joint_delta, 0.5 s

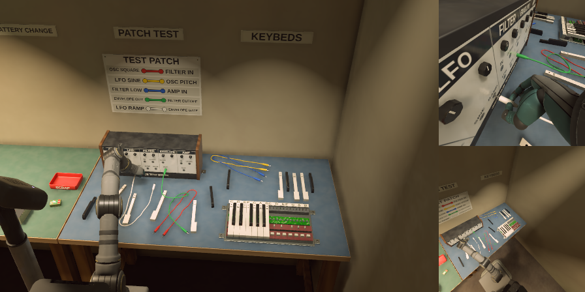R joints -4 39 13 60 -37 65 131, 660 46 45, 54 27 -80, -4 -94 -34, 0, tips 15 29 90, 16 46 92, 6 38 52. Torso joints 378. Base. Camera -768 -441 1244, 81 6 -58, 7 -100 0

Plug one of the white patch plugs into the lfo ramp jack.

R498516500470501511490499t502513493i503486490m500500500
